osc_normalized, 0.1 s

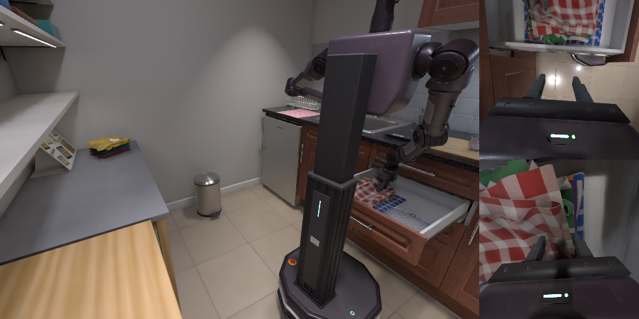R 440 9 664, 5 13 -99, 99 -13 3, 55. L 376 259 852, -4 -30 -95, -99 13 0, 54. Base. Camera -905 -472 1356, 53 76 -39, 82 -58 -2

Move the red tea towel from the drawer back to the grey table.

[-0.009, -0.002, 0.003, 0.005, -0.014, 0.001, 0.18, 0.000, 0.000, 0.000, 0.000, 0.000, 0.000, 0.01, 0.000, 0.000, 0.000]
